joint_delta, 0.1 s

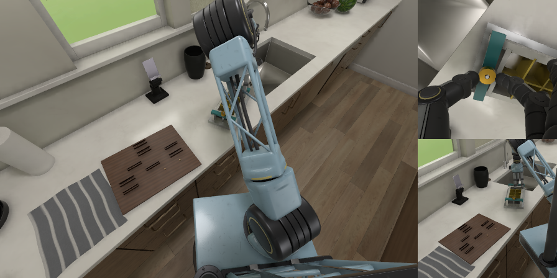R joints -21 48 -42 84 35 61 165, 821 -69 1017, 0 0 -100, -97 24 0, 25, tips 0 -25 175, 30 100 174, 0 23 178, -30 100 174. Torso joints 537. Camera 10 196 1675, 55 -6 -83, -11 -99 0

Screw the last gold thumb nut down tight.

R513492524500480492407502t500499500i500500499m500501500r500501500
